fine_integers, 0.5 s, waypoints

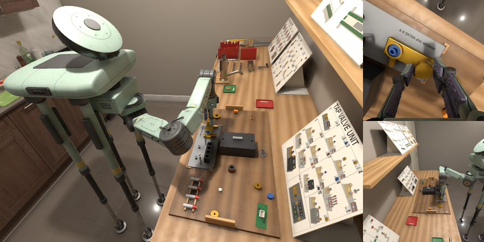R 565 146 76, 0 0 -100, -47 88 0, 42. Base. Camera 723 -694 727, -28 75 -60, 96 26 -12
56496,14577,7620,7537,-30489,-54,4152,0,0,0

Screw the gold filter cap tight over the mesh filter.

56505,14570,7607,15538,-27285,-47,2755,5,-7,-3
